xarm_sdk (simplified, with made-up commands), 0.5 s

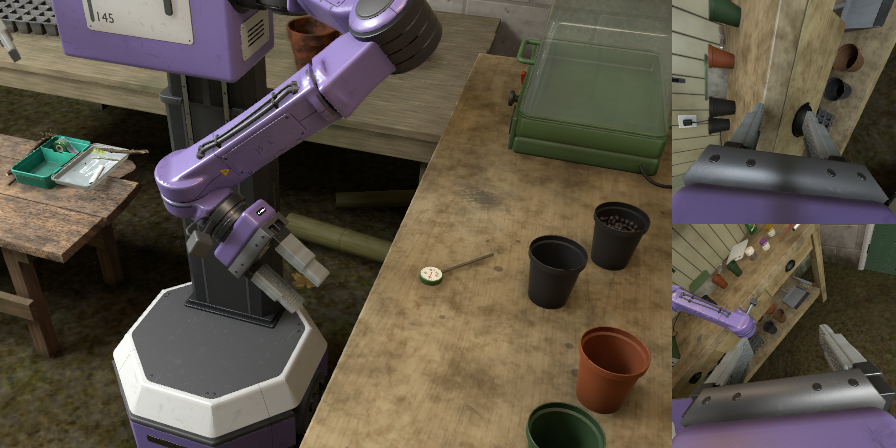R 440 -38 419, 39 72 -58, 75 -61 -26, 94. L 420 397 165, 15 84 -52, 3 -53 -85, 56. Camera 1062 655 776, -77 -26 -59, -33 95 1
right.set_servo_cartesian([439.6, -37.9, 418.7, -156.3, -50.6, 31.9])
right.set_gripper_position(850)
left.set_servo_cartesian([420.4, 397.3, 165.4, -121.3, -6.2, -6.3])
left.set_gripper_position(506)

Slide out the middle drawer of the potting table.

right.set_servo_cartesian([439.3, -37.8, 418.8, -156.2, -50.6, 31.9])
left.set_servo_cartesian([383.7, 392.1, 84.6, -98.0, -1.7, -8.4])
